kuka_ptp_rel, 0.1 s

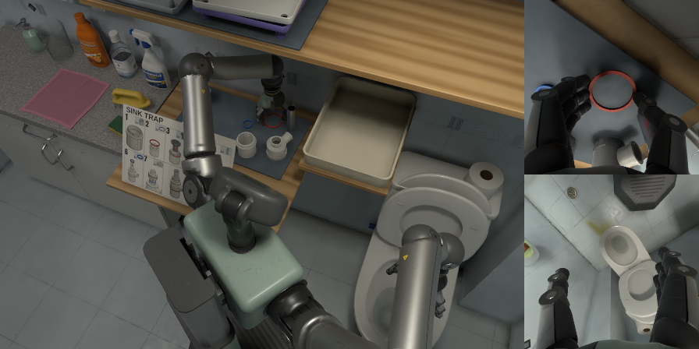R joints 1 140 25 126 -69 52 58, 369 -311 228, 0 0 -100, 0 100 0, 126, tips 0 -75 145, 23 74 147, 0 74 147, -23 74 147. L joints -32 129 9 94 -58 30 -95, 495 517 27, 0 1 -100, 84 -54 0, 65, tips 0 42 145, 23 -40 147, 0 -40 147, -23 -39 146. Torso joints 594. Base. Camera -128 -430 1339, 28 48 -83, 83 -56 -4

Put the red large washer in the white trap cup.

L: PTP_REL {A1 0.11, A2 -0.08, A3 -0.08, A4 0.09, A5 -0.02, A6 -0.06, A7 -0.03}
L: GRIP(57.1)
L: SET_thumb({thumb_x 0.0, thumb_y -2.7, thumb_z 0.0})
L: SET_index({index_x 0.0, index_y 3.5, index_z 0.0})
L: SET_middle({middle_x 0.0, middle_y 2.6, middle_z 0.0})
L: SET_ring({ring_x 0.0, ring_y 3.7, ring_z 0.0})
